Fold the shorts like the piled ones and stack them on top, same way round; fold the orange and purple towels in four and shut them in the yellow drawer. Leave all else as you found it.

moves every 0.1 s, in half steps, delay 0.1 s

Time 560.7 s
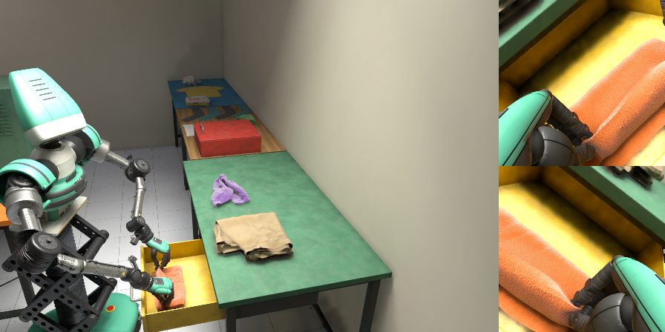C526 R419785543500599513592495539000t514534624i522550625m502547625r487547622l472549609e344686487 L406785589497599486400497499000t515464625i522448626m504451626r487453622l472451609e367711676

R497492500503500492500 L497490500500500492500
R496488498505500490500 L494486500500502489500
R496484498505500487500 L494484500500502486500
R497482500506500486500 L496484501499500484500
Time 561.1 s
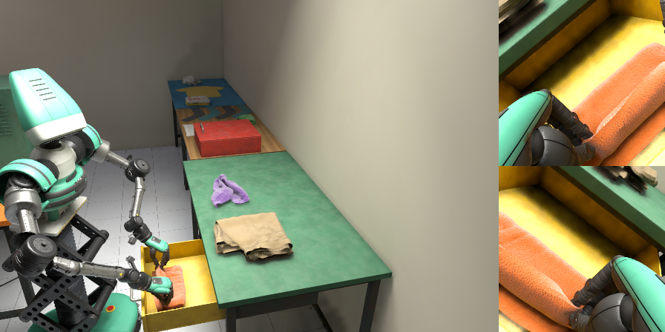C526 R419783543506599516591488539000t514534624i522550626m502547625r487547622l472549609e339689485 L406783589503599486400503500000t515464625i522448626m504451626r487453622l472451609e367711677

R496484498506500486500 L496484498500500486500
R496488498506500489500 L496486498500500489500e501498499
R497492497503500492500 L496490498500500492500e501496499
Le500498500
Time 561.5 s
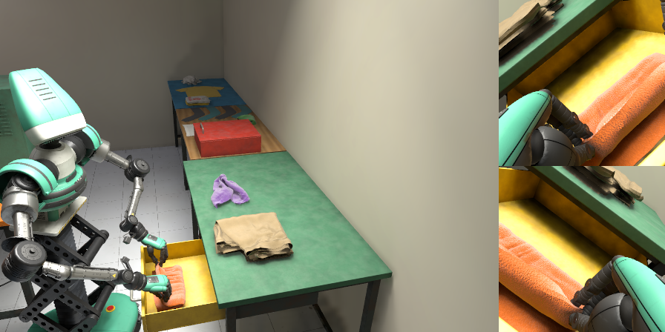C526 R419780543515597520590479538000t514534624i522550626m502547625r487547622l472549609e332692483 L405779588513598486401513500000t515463625i522447626m504451626r487453622l472451609e367711677

hold
hold
hold
hold
hold
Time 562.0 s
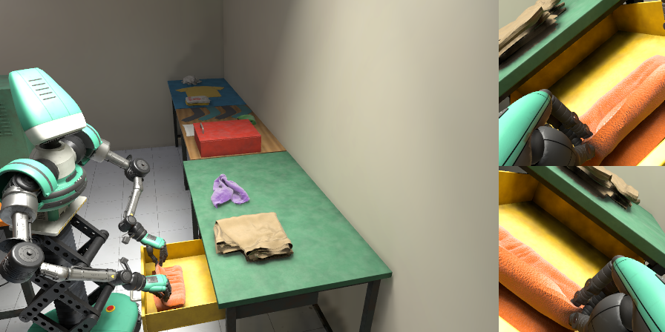C526 R419779543516597520590478539000t514534624i522550626m502547625r487547622l472549609e332692483 L405779588513598486401514500000t515463625i522447626m504451626r487453622l472451609e367711677

R497494500t505534484i497478489l500501500 L497494500500500497500t504464482i497524488m501512493r500499500l500499501
R494488500501500499500t503522491i498490495m502499497r499507501l498507501 L494488500t502477490i498512495m501502496r500492501l499493502
R492482497t501501499i500511501m500515501r499518501l498517501 L492484500t500501498i500493499m499490498r498478502l499482502
R489480497t501487501i500521500m501523500r499524500l500523500 L493482498t499517500i499486499m498479499r499479500l500476500
R487480498498500504500t501483502i499520500m501518500r500519499 L492482497t499520500i500482499r501486499l501481499
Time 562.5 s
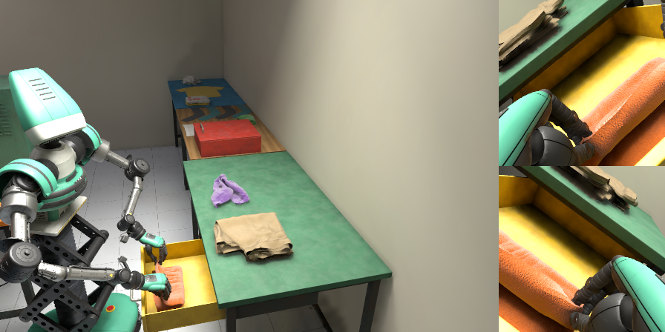C526 R418777543516597520589477538005t515536623i521556626m503555625r486558623l471560610e330690481 L404777588515598487401515500004t516463623i521443626m504444625r486440624l471440611e367711678

R486480497497500506500t500484501i499517498m502514499r501511499l501509499 L490482498500500503500t499517501i500483499m500484500r502493498l502492499
R489480497496500507500t500494500i500506499m501507500l501505499 L493482498500500506500t500506501i500492500m500494500r501494499l501496499
R490482498497500508500t500499500 L494482497500500506500t500501500
R494480500497500508500 L496484498500500506500t500499500
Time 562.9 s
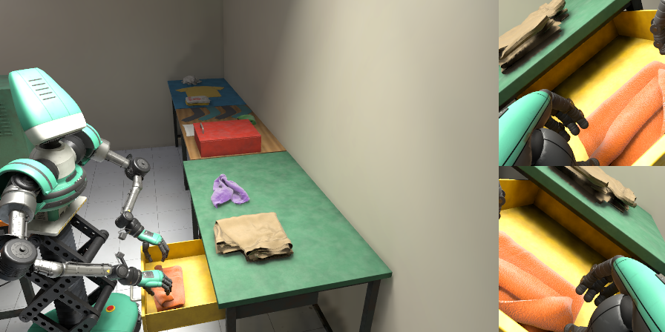C526 R415772542512598518590481539039t515519624i521575625m504573625r487573622l472574609e330685480 L402773588512598486401512500040t515481625i521426625m504426625r487428622l472426610e367710678

R499482501497500508500t500501500l500501500 L499484499500500506500t500499500
R500484503497500508500e517476501 L501484499500500506500
R501484504495500510500 L504484499501500507500e511488500
R503484503495500510500 L504484499501500507500e510486499
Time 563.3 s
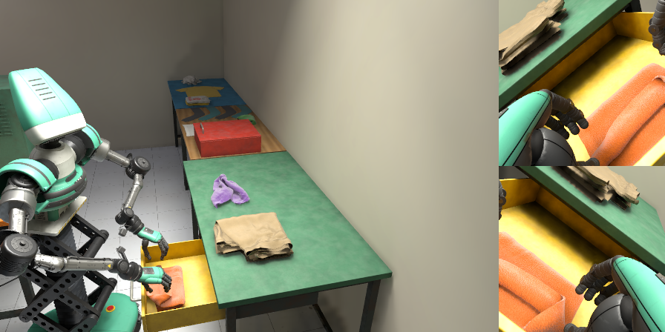C526 R414769542506599516591488539039t515520624i521574625m504574625r487574622l473576609e333680479 L402770587508599486400508500039t515480625i521426626m504426625r487426622l472424609e368708679

R503486503497500508500 L506484497500500506500e507490499
R501488501498500507500 L506488497498500504500
R501492501 L504494499
hold
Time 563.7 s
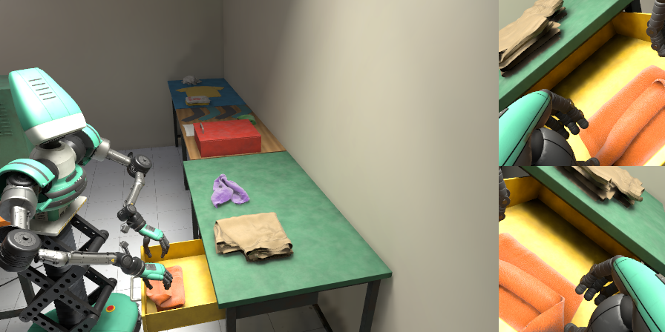C526 R414766542501599514592494539039t515520624i521574625m504574625r487574622l473576609e335678480 L403767587504599486400504500039t515480625i521426626m504426625r487426622l472424609e369707679

R500500500499500501500 L500498500501500501500
hold
hold
Lt509508500
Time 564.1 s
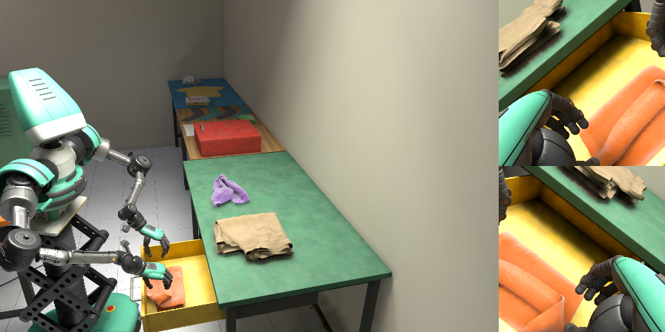C526 R414766542500599513592495539039t515520624i521574625m504574625r487574622l473576609e335678480 L403767587503599487400503500039t515480625i521426626m504426625r487426622l472424609e370707678

Lt513524500
Lt512524500
Lt512522498
Lt512519494
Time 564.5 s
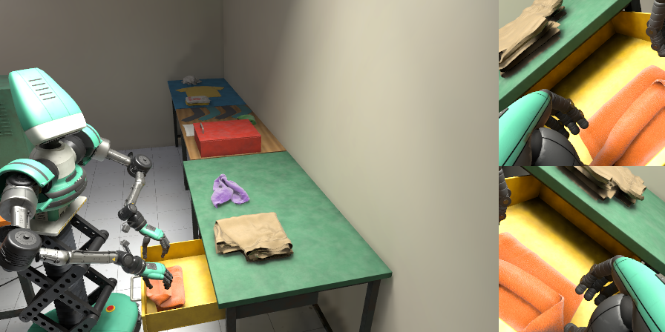C526 R414766542500599513592495539039t515520624i521574625m504574625r487574622l473576609e335678480 L403767587503599487400504500063t529505625i521426626m504426625r487426622l472424609e370707678

Lt513517493
Lt514512493
Lt512506495
Lt515502495
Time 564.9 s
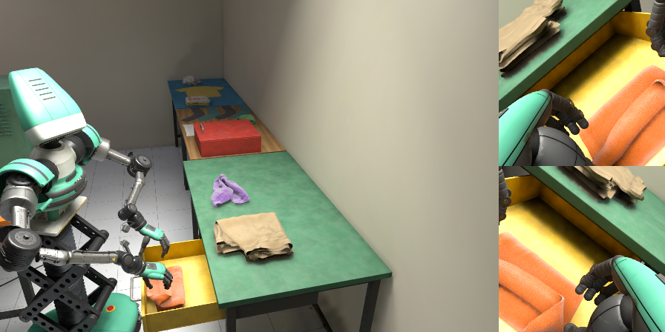C526 R414766542500599513592495539039t515520624i521574625m504574625r487574622l473576609e335678480 L403767587503599487400504500080t546521617i521426626m504426625r487426622l472424609e370707678

R500498500 Lt516500494
Lt516499494
Lt515498494
Rt508491500 Lt513498494
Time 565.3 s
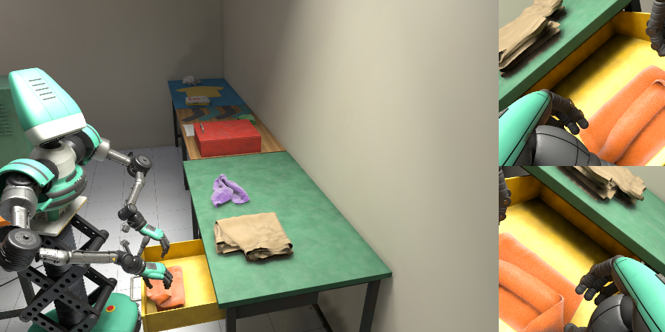C526 R414766542500599513592495539039t515520624i521574625m504574625r487574622l473576609e335678480 L403767587503599487400504500079t565520609i521426626m504426625r487426622l472424609e370707678

Rt513477500 Lt514497492
Rt512477500 Lt515497491
Rt512479498 Lt513497492
Rt512483496 Lt510498493
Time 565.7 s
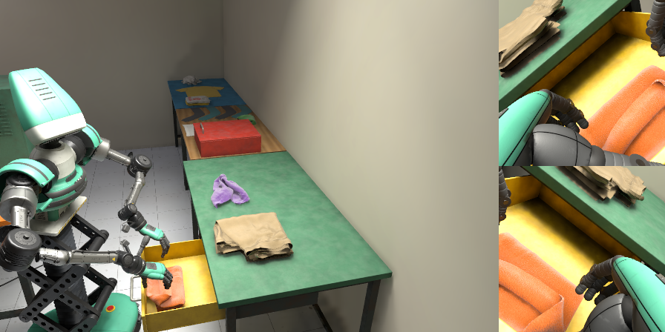C526 R415766542500599513592495539062t529497624i521574625m504574625r487574622l473576609e335678480 L403767587503599487400503500076t583517599i521426626m504426625r487426622l472424609e370707678

Rt512484494 Lt511496491
Rt513487493 Lt512496489
Rt514492493 Lt511496490
Rt512496495 Lt508497491
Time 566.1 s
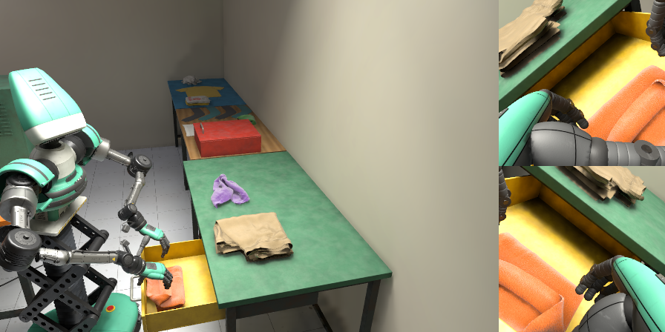C526 R415766542500599513592495539080t548479616i521574625m504574625r487574622l473576609e335678480 L403767587503599487400504500071t599512586i521426626m504426625r487426622l472424609e370707678

Rt512499495 Lt508496491
Rt512500496 Lt509495489
Rt512501495 Lt508495489
Rt511501495 Lt508495489
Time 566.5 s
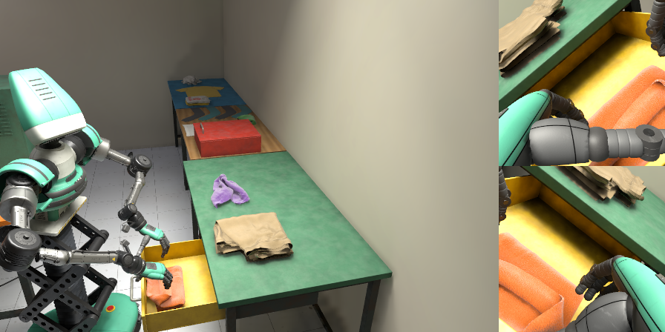C526 R414766542500599513592495539080t561479611i521574625m504574625r487574622l473576609e335678480 L403767587503599487400503500066t608507575i521426626m504426625r487426622l472424609e370707678

R501500501t512502494 L501500501t507495489
R506504503498500504500 L506504503498498504500t506495490
R511506503497500508500t508501496 L510508507500496508500t506494487
R521510505495502513500t509502495 L514512512500496511500t506493486
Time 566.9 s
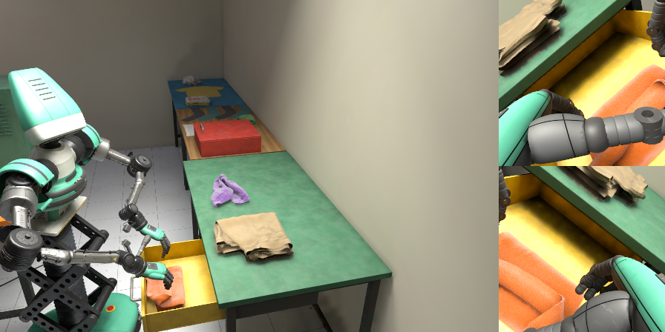C526 R416767543497599512592498539078t573481605i521574625m504574625r487574622l473576609e337678481 L404768588501599486400500499059t616500561i521426626m504426625r487426622l472424609e370707679

R524512505494502514500t511502493 L515514513500496514500t505494487
R525512506492502515500t512503492 L517514515499494517500t504495490
R525512506492502515500t511503492 L517514515499494517500t503494488
R525514506492502515500t511504491 L517514515498494516500t503494488
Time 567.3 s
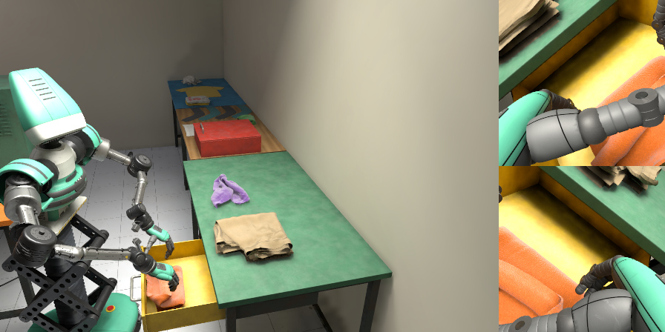C526 R421770544486599507592510537075t587484596i521574625m504574625r487574622l473576609e346678486 L407771591490598486401489495050t622492546i521426626m504426625r487426622l473424609e370706679

R524512508494502514500t512505489 L515514513498494516500t502497491
R520508506495502513500t511504489 L511510512500496511500
R513506505497502508500t509504491 L507508507500496508500
Rt508504490 L504504504
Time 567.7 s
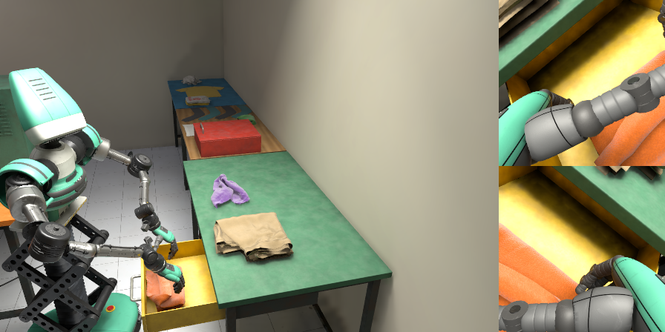C526 R424772545476597504591521535069t602490582i521574625m504574625r487574622l473576609e353679491 L410774593481597484403479491047t623489537i521426626m504426625r487426622l472424609e369706680

R501500499t509506488
Rt508505488
R500500500t506504491
Rt505504491
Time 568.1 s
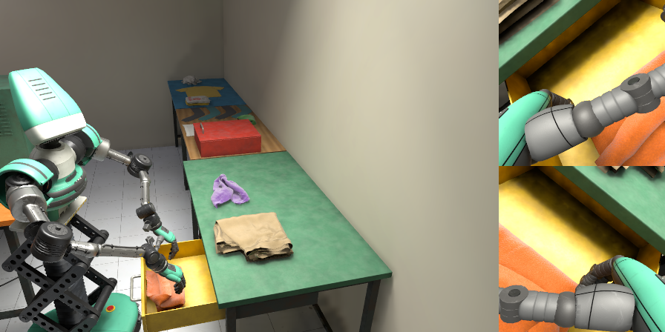C526 R425772545477597504591520535064t611495569i521574625m504574625r487574622l473576609e353679491 L410773593481597484403479491047t623489537i521426626m504426625r487426622l472424609e369706680

Rt505505490
R499502501500496500500t505505489
R499510501499492499500t505504491e507498504
R499518501499490496500t504504492
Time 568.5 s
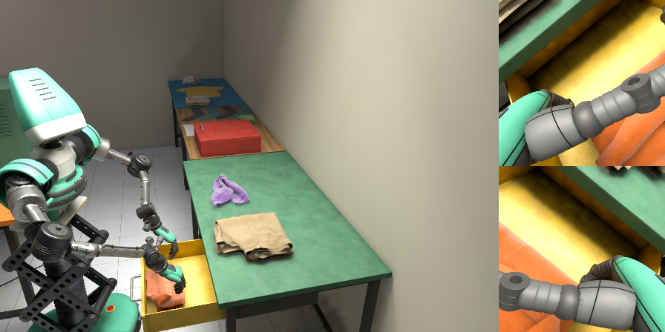C526 R424773545477597503590520538058t617501557i521574625m504574625r487574622l473576609e353679492 L410773593481597484403479491047t623489537i521426626m504426625r487426622l472424609e369706680

R499522501500486494500t504505491
R496526501500482494500t504507487
R494524503500482494500t504507485
R493522504500482494500
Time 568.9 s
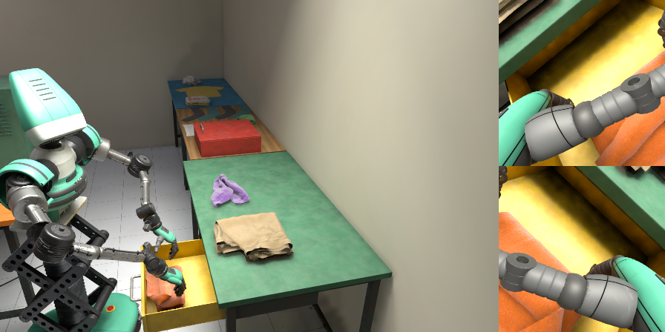C526 R424778546480598500586517548050t622508543i521574625m504574625r487574622l473576609e354682493 L410773593481597484403479491047t623489537i521426626m504426625r487426622l472424609e370706680

R494518503500482494500
R491518503502486496500
R487516501500492497500
R483514499
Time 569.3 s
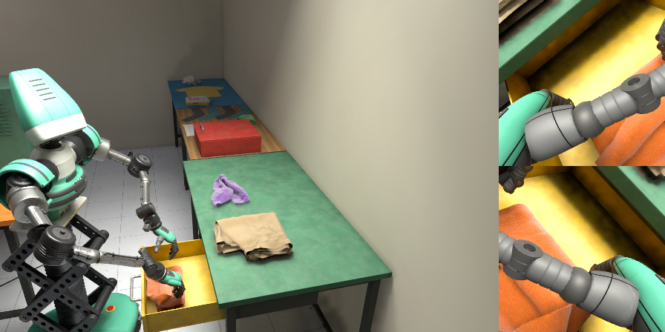C526 R422782546484599499581514557048t623511537i521574625m504574625r487574622l473576609e353684493 L410773593481597484403479491047t623489537i521426626m504426625r487426622l472424609e370706680

R479510498
R476506495
R476502492
R476500492
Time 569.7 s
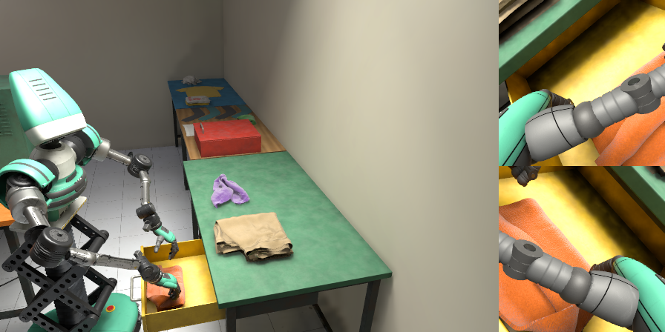C526 R418784545484599499581514557048t623511537i521574625m504574625r487574622l473576609e351684491 L410773593481597484403479491047t623489537i521426626m504426625r487426622l472424609e370706680

R476500492
R476500492
R478498491
R479494489
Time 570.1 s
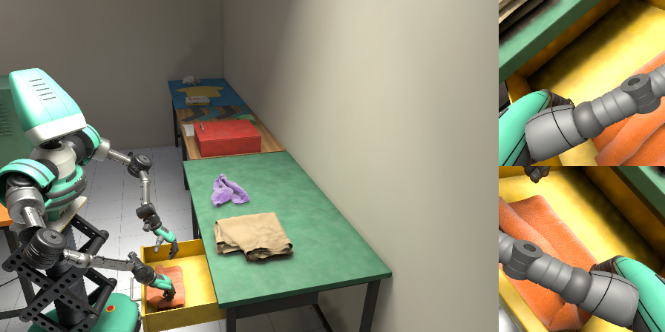C526 R413784543484599499581514557048t623511537i521574625m504574625r487574622l473576609e347683488 L410773593481597484403479491047t623489537i521426626m504426625r487426622l472424609e370706680

R478492491e485488487
R478492491e485488487
R478494488e482490487
R475496488501500501500
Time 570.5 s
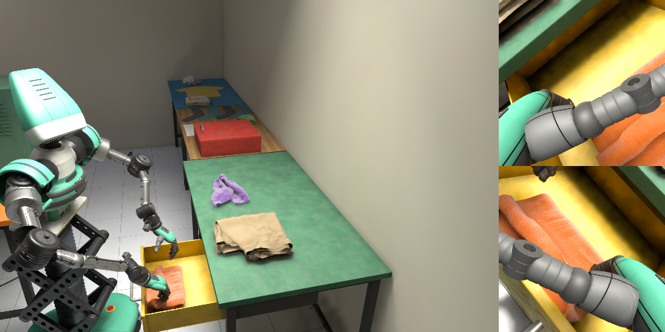C526 R407783540484599499581514557048t623511537i521574625m504574625r487574622l473576609e343681485 L410773593481597484403479491047t623489537i521426626m504426625r487426622l472424609e370706680

R474496486
R476498489
R483496491
R492494494
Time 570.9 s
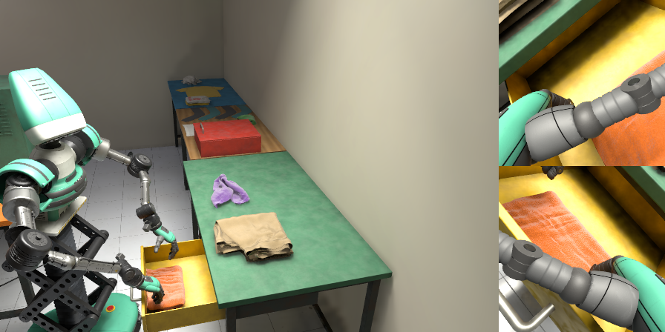C526 R403782538484599499581514557048t623511537i521574625m504574625r487574622l473576609e339680482 L410773593481597484403479491047t623489537i521426626m504426625r487426622l472424609e369706680

R499492493
R503488492
R505484490
R506482489
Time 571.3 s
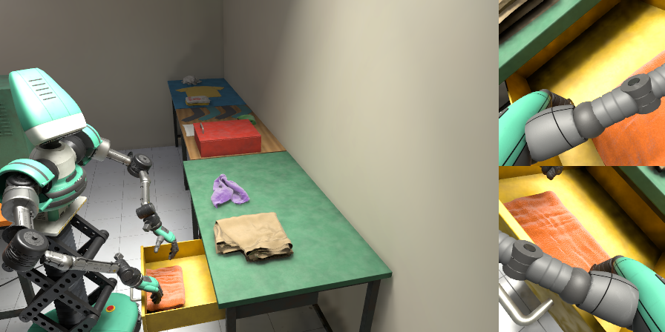C526 R403780537483599499581514557048t623511537i521574625m504574625r487574622l473576609e338679481 L410773593481597484403479491047t623489537i521426626m504426625r487426622l472424609e369706680

R507480488
R508478485
R508474482
R508476482
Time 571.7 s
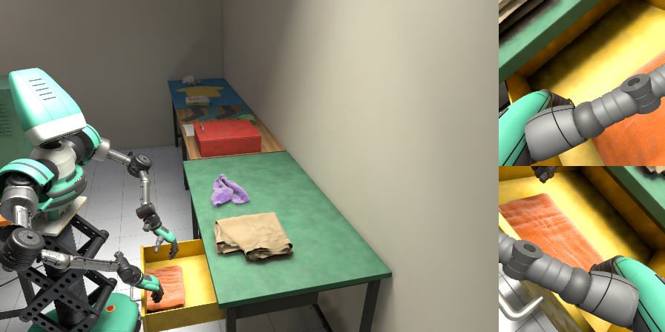C526 R405775533483599499581514557048t623511537i521574625m504574625r487574622l473576609e336677480 L410773593481597484403479491047t623489537i521426626m504426625r487426622l472424609e369706680

R507482488
R506488492
hold
hold
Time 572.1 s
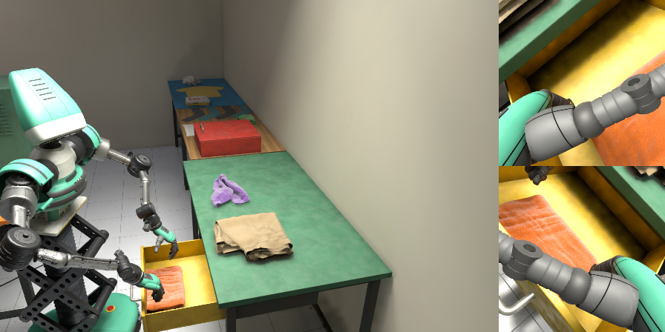C526 R406772531483599499581514557048t623511537i521574625m504574625r487574622l473576609e335676480 L410773593481597484403479491047t623489537i521426626m504426625r487426622l472424609e369706680

hold
R500500503 L501488501500502500500t489513532i500491500m500491500r500491500l500491500
R501498507501502499500 L501478504500506497500t468520559e507484510
R501496510501504499500 L503468509500508497500t439518572
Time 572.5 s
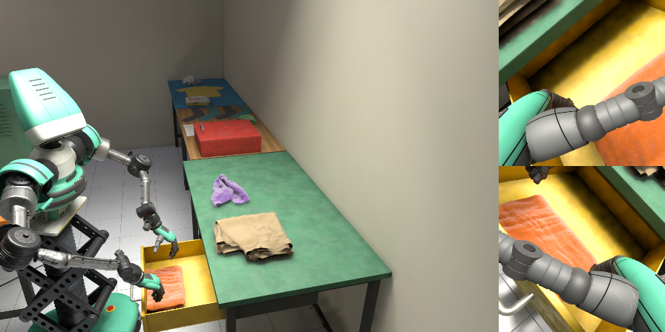C526 R406772532484599500581514557048t623511537i521574625m504574625r487574622l473576609e335676480 L410771593481597485402480493066t613501567i521420626m504420625r487420622l472417609e370705681

R501496513501506499500 L505462511500508497500t415503557
R501496516500506497500 L505460511500508497500t421492531
R501498516500506497500 L505460511500508497500
R501498516 L504462513500510497500t479492501
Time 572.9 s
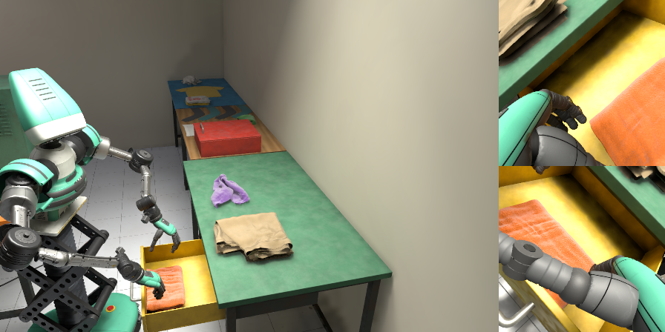C526 R407772535485599501584512553048t623511537i521574625m504574625r487574622l473576609e335676480 L411763596483597486402482499069t520502625i521418626m504417625r487418622l471416609e371701685

R501498516501504499500 L504462513500510497500t495491500
R501498516501506499500 L505462514500508497500t499489500
R501498516501506499500 L505464517500508497500t500497501i500503500m500501500
R499500517501506499500 L505466517499510496500t500487500i500509499m500505499
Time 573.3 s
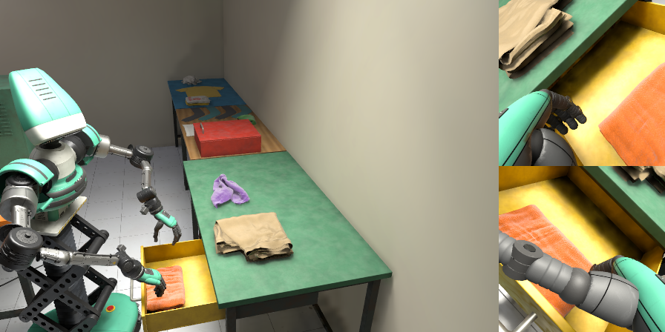C526 R407771538486599502586511550048t623511537i521574625m504574625r487574622l473576609e336677480 L412755599484598487401485505059t515492625i521418626m504418625r487418622l472415609e370697689

R501500518501506499500e508498503 L505466517499510496500t500497500i500499500m500501500e498476524
R501500518500506497500 L505466517499512496500t500500499i500497500m500499500
R499500520500506497500 L505466520497512497500t500502499
R498502521500506497500 L505468523496512496500
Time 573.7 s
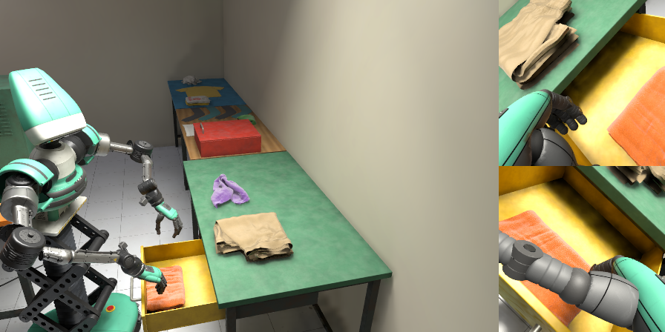C526 R407772542488599503588509546048t623511537i521574625m504574625r487574622l473576609e337678481 L413748603486598487402488514056t515490625i521418625m504418625r487418622l472415609e369693695

R499500523500506497500 L505468523496512496500t500499500
R499502525500506497500 L506468524496514496500
R499502528501506499500 L506468524497514497500
R499504525501508499500 L506470527497512497500
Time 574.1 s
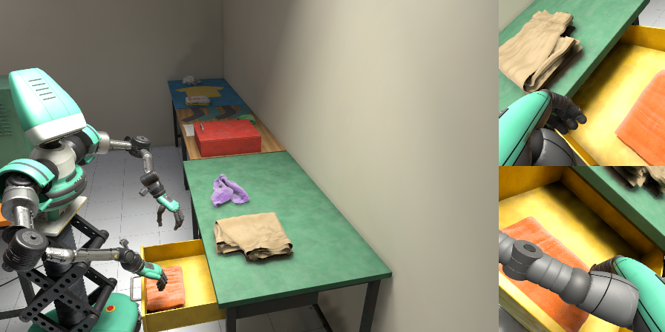C526 R407772548490599504591507542048t623511537i521574625m504574625r487574622l473576609e339680482 L414741608488598486403492524056t515489624i521418625m504418625r487418622l472415609e366689702

R499504525502508496500 L505470528496512496500
R498504527502506496500 L505470528496512496500
R496504525500506497500 L505470528496512496500
R496506525500506497500 L506472530496512496500
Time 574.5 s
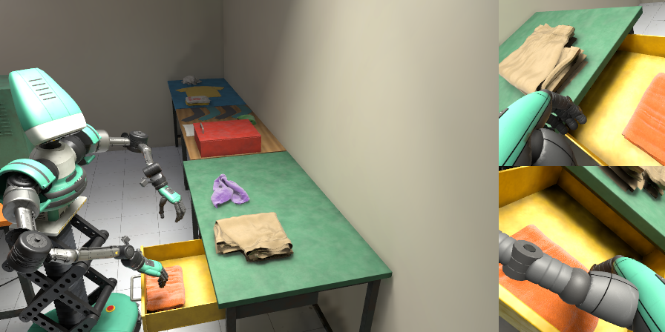C526 R407773553492600506593505537048t623511537i521574625m504574625r487574622l473576609e340683484 L416735614490598484406496533056t515489624i521418625m504418625r487418622l472415609e361685708

R499506525500506497500 L507472531496514496500
R498506524501506499500 L507472531497514497500
R498506521503508497500 L507472531497512497500
R498508521502508496500 L507472531496512496500
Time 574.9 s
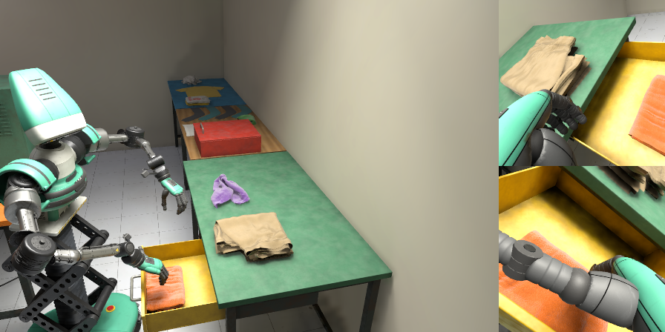C526 R407774559494600507595503532048t623511537i521574625m504574625r487574622l473576609e341687485 L417729621492598482409500542056t515489624i521418625m504418625r487418622l472415609e356681714

R499508520500506497500 L507474531496512496500
R498508518500506497500 L507476531496514496500
R498508516502506496500 L509476530496514496500
R498510513 L509476530496512496500
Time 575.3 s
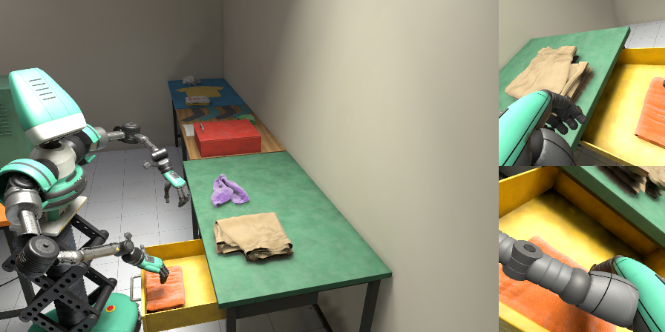C526 R407776562497600508596500528048t623511537i521574625m504574625r487574622l473576609e342690487 L419724627493598480414505551056t515489624i521418625m504418625r487418622l472415609e351678718

R498512510501502499500e508506509 L510476531497512497500
R500518508500502500500 L510476531496514498500
R501524507 L512478533494516497500
R498530507 L513482532494516497500
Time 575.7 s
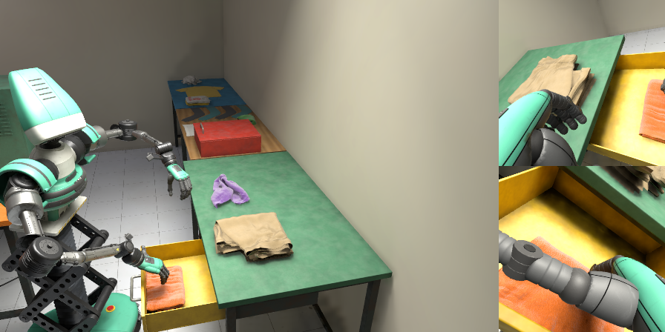C526 R407781565498600508596500526048t623511537i521574625m504574625r487574622l473576609e344692489 L422718635494597477421509560056t515489624i521418625m504418625r487418622l472415609e347675721

R498532507 L513480532494516497500
R498534504 L512480533494516497500
R498534504 L512482533494514497500
R500528503 L512486527496510498500
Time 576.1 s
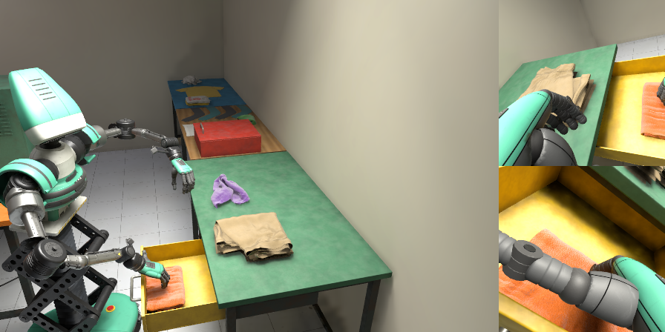C526 R406788566498600508596500526048t623511537i521574625m504574625r487574622l473576609e345697492 L424714641493596474427513567056t515489624i521418625m504418625r487418622l472415609e344675722

R500520503 L508490517497508500500
R500510500 L504494507
hold
L500500500
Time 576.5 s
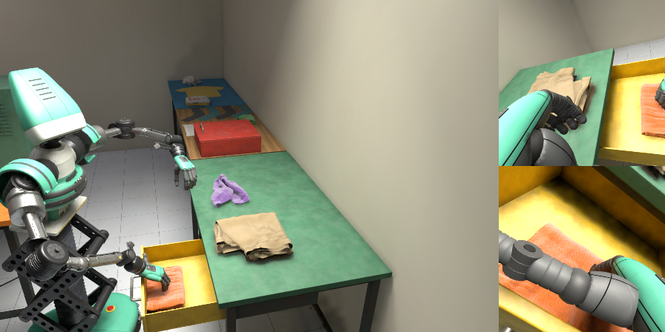C526 R406790566498600508596500526048t623511537i521574625m504574625r487573622l473576609e345698493 L425713643492596473430514570056t515489624i521418625m504418625r487418622l472415609e344675722

hold
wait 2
R506500500
R514500503
R521502505
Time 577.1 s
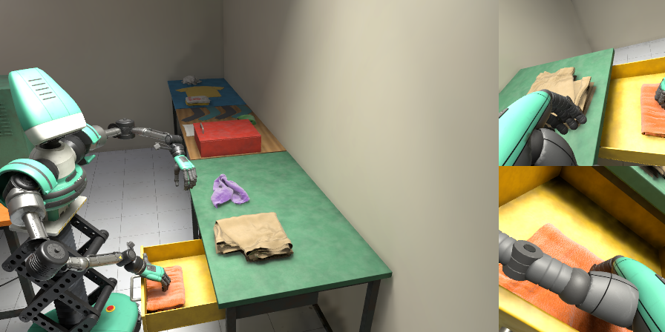C526 R408790566498600508596500526048t623511537i521573625m504573625r487573622l473576609e345698494 L425713643492596474430514570056t515489624i521418625m504418625r487418622l472415609e344675722

R525502506
R527500508
R528500507e521496513
R527500508e522496515 Le499492501
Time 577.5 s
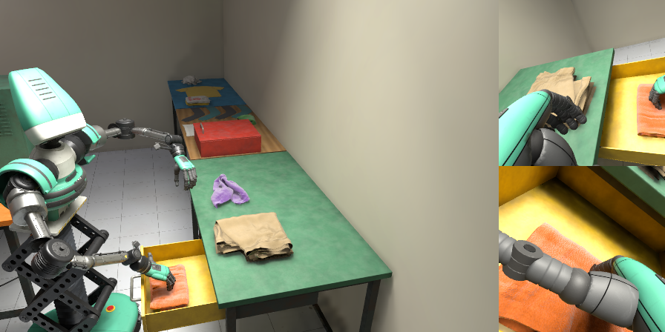C526 R413790568498600508596500526047t623511537i521573625m504573625r487573622l473576609e349698496 L425713643492596474430514570056t515489624i521418625m504418625r487418622l472415609e344675722

R525500506
R525502506
R527502505
R528500507
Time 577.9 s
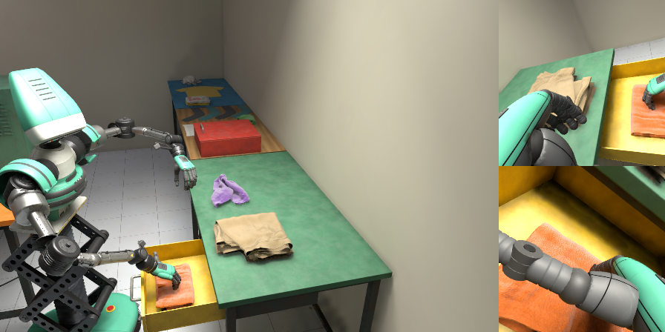C526 R419790569498600508596500527047t623511537i521573625m504573625r487573622l473576609e352698500 L425713643493596474430514570056t515489624i521418625m504418625r487418622l472415609e344674722

R525500506
R518502505
R514502503
hold
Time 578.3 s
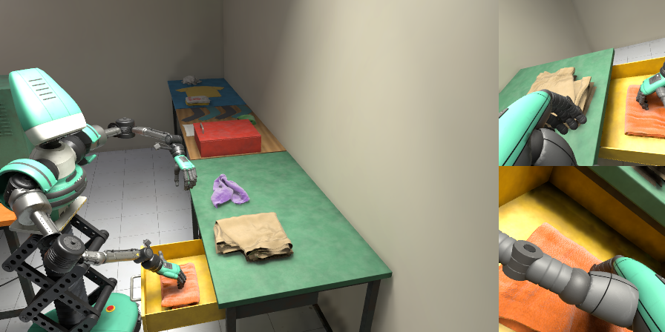C526 R423790570498600508596500526047t623511537i521573625m504573625r487573622l473576609e355698502 L425713643492596474430514570056t515489624i521418625m504418625r487418622l472415609e345674722

hold
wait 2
R500494500
R500486500500500503500
R500480500498500504500
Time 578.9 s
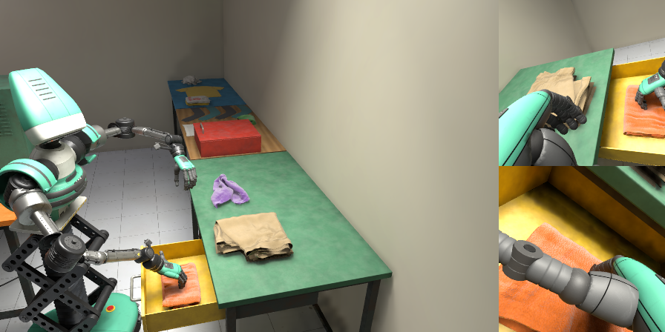C526 R423789570498600508596500526048t623511537i521573625m504573625r487573622l473576609e355697502 L425713643492596474430514570056t515489624i521418625m504418625r487418622l472415609e345674722

R499476499498500504500
R496476498500500506500
R496480498500500506500
R496488498498500507500
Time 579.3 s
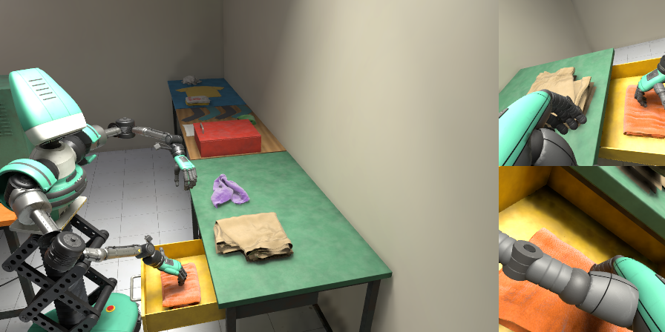C526 R423785570494600508596504526048t623511537i521574625m504574625r487574622l473576609e356694501 L426713643492596473430514570056t515489624i521418625m504418625r487418622l472415609e345674722

R494492500498502507500e508484500
R490494498497502506500
R486494497497502506500
R482496495498502507500
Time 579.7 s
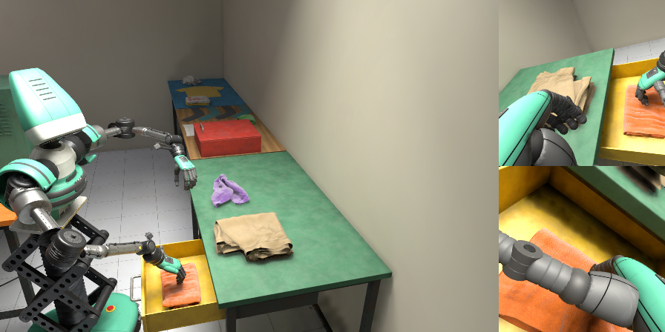C526 R421783569490599506596508525048t623511537i521574625m504574625r487574622l473576609e357692500 L426713643492596473430514570056t515489624i521418625m504418625r487418622l472415609e344674722

R479496495498500507500
R476498495498500507500
R473498495500502506500
R473496495500502506500
